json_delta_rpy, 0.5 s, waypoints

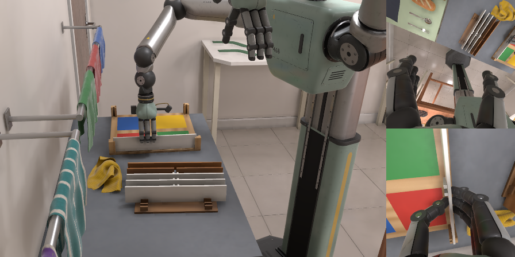R 494 -324 64, 3 12 -99, 31 94 12, 0, tips 0 -10 144, 23 7 146, 0 7 146, -23 7 146. L 444 196 552, 0 0 -100, 0 -100 0, 126, tips 0 76 145, 23 -74 147, 0 -74 147, -23 -74 147. Base. Camera 993 1001 800, -42 -79 -44, -89 45 3

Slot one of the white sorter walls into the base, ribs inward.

{"right": {"position": {"x": 0.2, "y": 0.0, "z": -0.3}, "grip": 0.15, "thumb": {"thumb_x": 0.0, "thumb_y": -10.1, "thumb_z": 0.7}, "index": {"index_x": 0.0, "index_y": 10.3, "index_z": 0.0}, "middle": {"middle_x": 0.0, "middle_y": 11.0, "middle_z": 0.1}, "ring": {"ring_x": 0.0, "ring_y": 10.3, "ring_z": 0.0}}, "left": {"position": {"x": 0.0, "y": 0.2, "z": 0.0}}}
